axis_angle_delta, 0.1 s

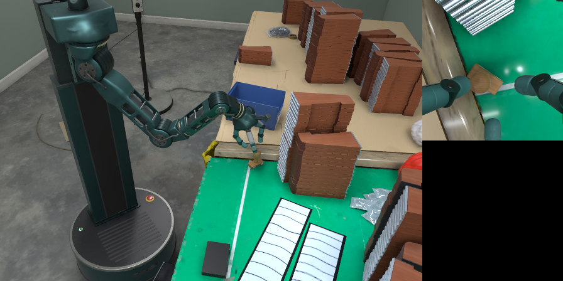R 441 434 879, 25 25 -93, 4 -97 -25, 52, tips 0 -34 152, 30 17 152, -30 17 152. Camera 1211 -290 1705, -65 45 -61, 56 83 2

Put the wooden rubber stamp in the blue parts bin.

position: -0.9 1.6 0.2; rotation: 0.10 0.25 0.96 1.3; thumb: 0.0 0.0 0.0; index: 0.0 0.0 0.0; middle: 0.0 0.0 -0.1
